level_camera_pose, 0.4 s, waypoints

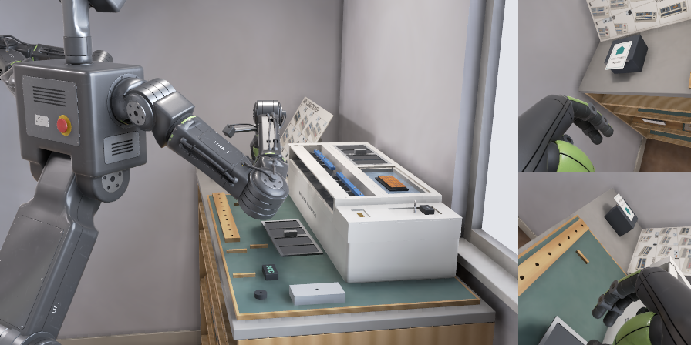R 18 467 1706, 18 98 10, -25 -5 97, 22, tips 15 28 125, 24 65 125, 7 65 125, -10 40 66, -21 39 60. L -392 388 2003, 0 100 1, -60 1 -80, 47, tips 15 -16 125, 24 -78 126, 6 -78 126, -10 -40 66, -21 -39 59. Base. Camera 639, 0 26 97, 100 -1 0
R505617676518598510475495597022t500500500i500500500m500500500r500500500l500500500 L402597751500600501440501420047t500500500i500500500m500500500r500500500l500500500 B500500500

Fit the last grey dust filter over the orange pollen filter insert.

R504617677518598509475495597021t500501500m500499500 Li500499500m500499500 B478477501
